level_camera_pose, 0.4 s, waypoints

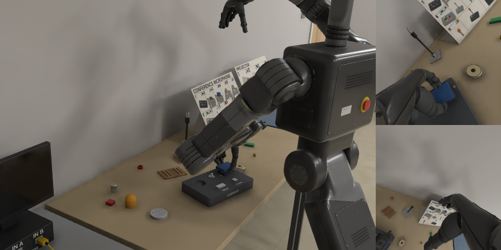R 176 227 1628, 0 100 0, -65 0 76, 96, tips 15 -12 123, 21 106 124, 4 106 125, -13 107 122, -28 104 102. L 179 727 1517, 0 100 0, 68 0 -74, 40, tips 15 -19 124, 23 -74 125, 6 -74 125, -10 -43 56, -22 -41 51. Base. Camera 799, 2 35 94, 100 -5 0
R544557657500600500435500576096t500500500i500500500m500500500r500500500l500500500 L545682629500600500568500426040t500500500i500500500m500500500r500500500l500500500 B500500500

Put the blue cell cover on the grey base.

L545684631501600490567492426026t501483497i499509499m500508498r500501500
